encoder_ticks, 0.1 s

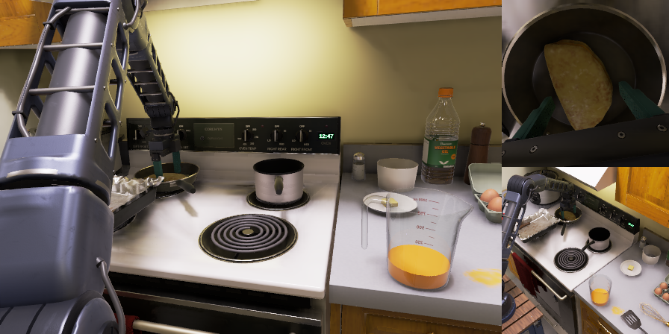R joints -21 43 0 80 0 58 112, 930 220 43, -1 0 -100, 100 -2 -1, 100. Camera -35 -348 394, 91 28 -30, 27 -96 -5
1814,2540,2053,2954,2044,2704,3327,100

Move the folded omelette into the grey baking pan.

1812,2545,2050,2960,2042,2689,3328,89
